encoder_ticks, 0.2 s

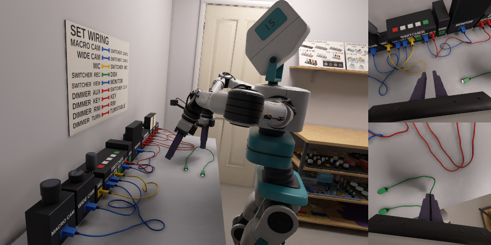R joints 107 24 -113 116 98 -69 104, 365 -67 65, 1 1 -100, -28 -96 -1, 3. L joints 116 70 -113 132 76 -77 69, 427 289 130, 37 4 -93, 10 -99 0, 21. Torso joints 373. Base. Camera 146 1069 468, 28 -93 -23, -95 -31 9
3270,2317,765,3364,3161,1262,3228,3,3363,2848,760,3553,2915,1174,2834,21,373,0,0,2048

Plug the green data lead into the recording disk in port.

3243,2351,725,3396,3105,1287,3236,0,3363,2848,760,3552,2915,1174,2834,21,373,0,0,2048
